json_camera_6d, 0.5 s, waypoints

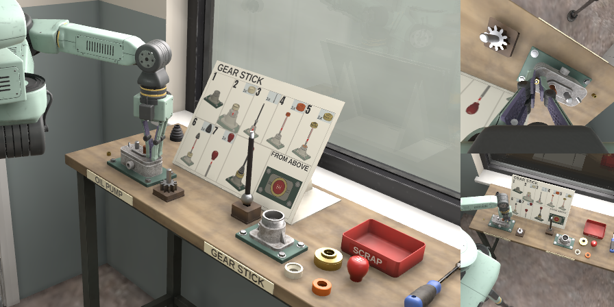R -194 -5 1555, -5 92 40, -95 -17 27, 6. Base. Camera 700, 5 -92 -40
{"arm": {"position": [-0.194, -0.005, 1.555], "rotation": [-0.317, 0.361, -0.877, -0.947, -0.172, 0.271], "gripper": 0.006}, "base": [0.000, 0.000, 0.000]}

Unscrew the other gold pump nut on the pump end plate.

{"arm": {"position": [-0.193, -0.005, 1.555], "rotation": [0.670, 0.331, -0.664, -0.740, 0.227, -0.633], "gripper": 0.016}, "base": [0.000, 0.000, 0.000]}
